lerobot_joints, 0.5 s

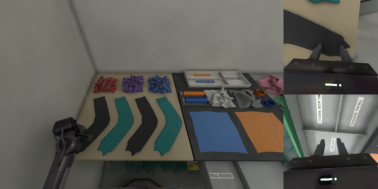R joints -66 17 66 127 -84 -35 135, 85 -504 862, 3 -17 -98, 98 18 0, 36. L joints -19 12 3 119 27 -99 48, 354 334 816, 4 14 -99, -96 27 0, 53. Torso joints 758. Base. Head 0 49. Camera 129 -1 1467, 66 0 -75, 0 -100 0
{"right_j1.pos": -66.0, "right_j2.pos": 17.1, "right_j3.pos": 65.8, "right_j4.pos": 127.3, "right_j5.pos": -83.7, "right_j6.pos": -35.5, "right_j7.pos": 135.2, "right_grip.pos": 33, "left_j1.pos": -18.6, "left_j2.pos": 11.5, "left_j3.pos": 3.1, "left_j4.pos": 118.5, "left_j5.pos": 27.3, "left_j6.pos": -98.9, "left_j7.pos": 48.2, "left_grip.pos": 48, "t1.pos": 757.8, "forward.pos": 0.0, "left.pos": 0.0, "turn_left.pos": 0.0, "pan.pos": 0.1, "tilt.pos": 48.6}

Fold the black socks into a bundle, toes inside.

{"right_j1.pos": -66.0, "right_j2.pos": 17.1, "right_j3.pos": 65.8, "right_j4.pos": 127.3, "right_j5.pos": -83.7, "right_j6.pos": -35.5, "right_j7.pos": 135.3, "right_grip.pos": 33, "left_j1.pos": -18.7, "left_j2.pos": 11.5, "left_j3.pos": 2.9, "left_j4.pos": 118.5, "left_j5.pos": 27.4, "left_j6.pos": -98.7, "left_j7.pos": 48.3, "left_grip.pos": 43, "t1.pos": 757.7, "forward.pos": -0.1, "left.pos": 0.0, "turn_left.pos": 0.0, "pan.pos": 0.0, "tilt.pos": 48.6}
